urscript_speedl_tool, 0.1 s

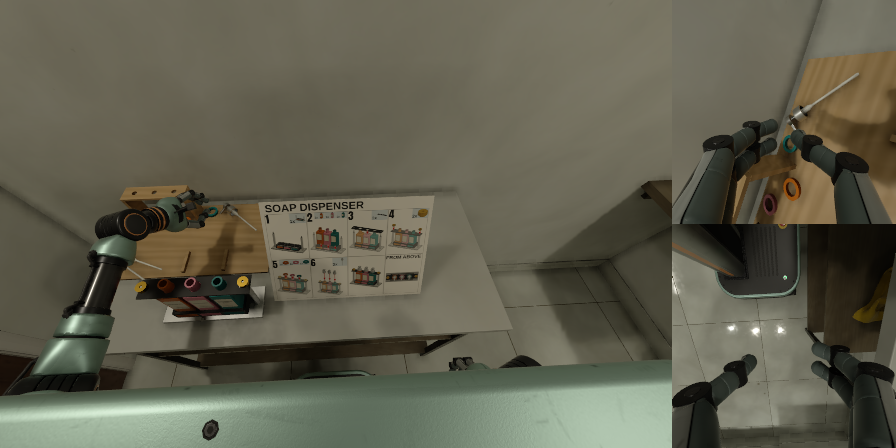R 298 728 21, 0 100 0, -5 0 100, 59, tips 0 -39 145, 12 38 146, -12 38 146. L -391 606 472, 23 64 73, 31 67 -68, 14, tips 0 16 146, 12 -15 147, -12 -15 147. Base. Camera 1545, 0 83 56, 100 0 0

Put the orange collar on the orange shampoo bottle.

speedl(in_tool([0.004, -0.001, -0.002, 0.00, -0.03, 0.00]), a=5) # right
rq_move(133) # right
set_thumb([0.000, 0.000, 0.000]) # right
set_index([0.000, 0.000, 0.000]) # right
set_middle([0.000, 0.000, 0.000]) # right
speedl(in_tool([-0.005, 0.000, -0.002, 0.00, 0.00, 0.00]), a=5) # left
rq_move(226) # left
set_thumb([0.000, 0.000, 0.000]) # left
set_index([0.000, 0.000, 0.000]) # left
set_middle([0.000, 0.000, 0.000]) # left
set_base([0.006, 0.267, -0.01])
